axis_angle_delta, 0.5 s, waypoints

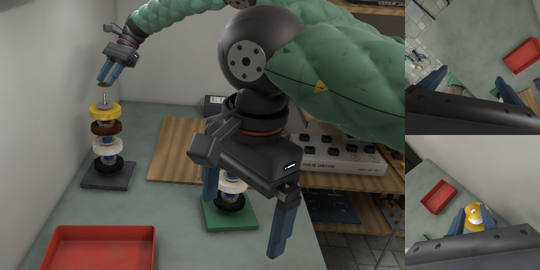R 654 -916 366, 68 18 -71, 25 -97 0, 34. L 826 -125 474, 0 0 -100, 0 -100 0, 110. Base. Camera 1090 112 777, -56 -68 -48, -79 61 6

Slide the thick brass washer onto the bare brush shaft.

right position: 0.2 0.0 -1.4; rotation: -0.42 -0.26 -0.87 0.1; gripper: 0.0
left position: -0.1 0.1 0.1
base: 0.0 0.0 0.0
